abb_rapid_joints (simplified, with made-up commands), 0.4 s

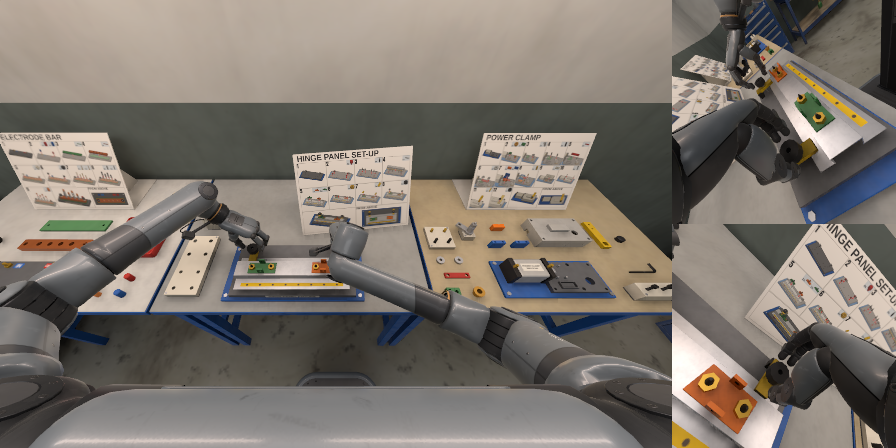R joints 24 26 -60 103 1 -73 63, 516 -4 93, 0 -1 -100, 99 13 0, 44, tips 17 16 123, 26 77 125, 6 77 125, -13 40 63. L joints 28 59 -38 88 100 -70 -77, 520 275 94, 0 1 -100, 5 100 1, 45, tips 17 -15 124, 26 -77 125, 6 -76 124, -13 -40 63. Torso joints 818. Base. Head 0 52. Camera 125 0 716, 61 0 -79, 0 -100 0
T_ROB_R: MoveAbsJ [24.2,25.6,-59.5,102.7,0.7,-73.0,62.7], v10, fine, tool0;
T_ROB_R: g_MoveTo 44.1;
T_ROB_R: Set_thumb [17.0,16.4,123.4];
T_ROB_R: Set_index [26.3,76.8,124.6];
T_ROB_R: Set_middle [5.6,77.2,124.7];
T_ROB_R: Set_ring [-13.1,39.9,63.2];
T_ROB_L: MoveAbsJ [28.5,58.7,-38.4,88.2,100.1,-70.4,-76.6], v10, fine, tool0;
T_ROB_L: g_MoveTo 44.8;
T_ROB_L: Set_thumb [16.8,-15.3,123.7];
T_ROB_L: Set_index [26.3,-77.0,125.1];
T_ROB_L: Set_middle [5.6,-76.2,124.2];
T_ROB_L: Set_ring [-13.1,-39.9,63.1];
Set_torso [818.2];
Set_base [0.0,0.0,0.0];
Set_head [0.0,52.1];

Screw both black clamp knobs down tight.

T_ROB_R: MoveAbsJ [36.3,40.7,-64.8,104.9,38.1,-47.5,19.4], v200, fine, tool0;
T_ROB_R: g_MoveTo 44.6;
T_ROB_R: Set_thumb [17.1,15.8,123.4];
T_ROB_R: Set_index [26.3,76.7,124.6];
T_ROB_R: Set_middle [5.6,76.7,124.7];
T_ROB_R: Set_ring [-13.2,40.1,66.0];
T_ROB_L: MoveAbsJ [12.8,65.8,-35.2,107.0,73.3,-42.3,-21.1], v200, fine, tool0;
T_ROB_L: g_MoveTo 43.7;
T_ROB_L: Set_thumb [16.8,-16.1,123.7];
T_ROB_L: Set_index [26.6,-77.1,125.1];
T_ROB_L: Set_middle [5.6,-76.4,124.1];
T_ROB_L: Set_ring [-13.2,-40.1,65.9];
